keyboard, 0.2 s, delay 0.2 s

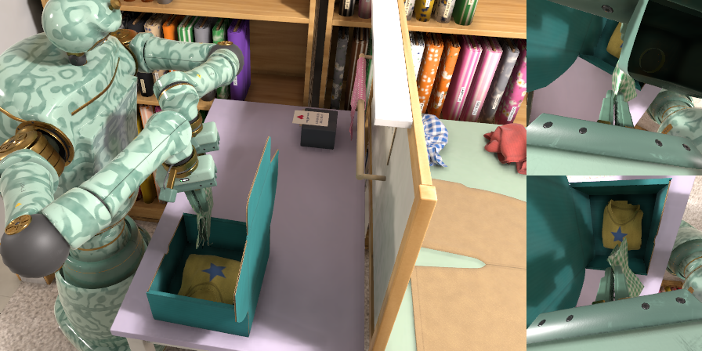R -131 703 697, 20 98 8, -98 20 -4, 4. L -134 702 794, 19 98 -6, -98 19 -5, 5. Base. Camera 944, 0 66 75, 100 0 0

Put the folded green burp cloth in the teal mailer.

R> a6 f2 s18 e3 j1 x4 L> a1 f2 s19 e3 j1 x5
